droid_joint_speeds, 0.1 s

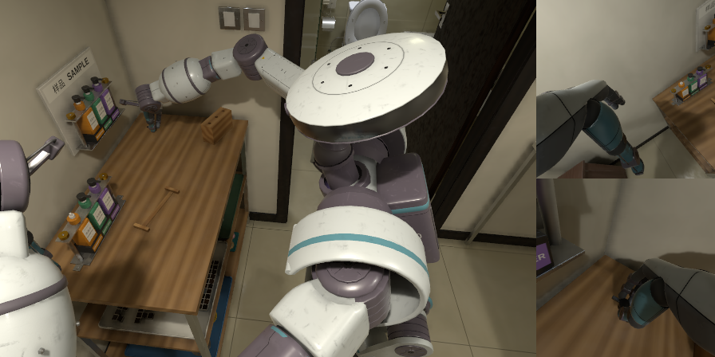R joints 122 48 -124 65 65 -64 114, 897 -592 886, 17 3 -99, 19 -98 0, 14, tips 22 39 153, 34 76 155, 8 72 154. L joints 100 57 -30 121 73 -113 46, 608 307 1306, 0 0 -100, -100 0 0, 119, tips 21 14 152, 30 -130 154, 6 -130 154. Torso joints 454. Base. Camera 157 497 1761, 14 -70 -70, -98 -20 1

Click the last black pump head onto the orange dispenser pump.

[0.18, 0.17, 0.02, 0.51, -0.15, 0.28, -0.50, 1.00, 0.007, 0.013, -0.011, 0.000, 0.000, 0.000, 0.000, 0.000, 0.000, 0.01, 0.00, 0.00, -0.01, 0.00, 0.00, -0.01, 0.00, 0.000, 0.000, 0.000, 0.000, 0.000, 0.000, 0.000, 0.000, 0.000, -0.003, 0.000, 0.000, 0.00]
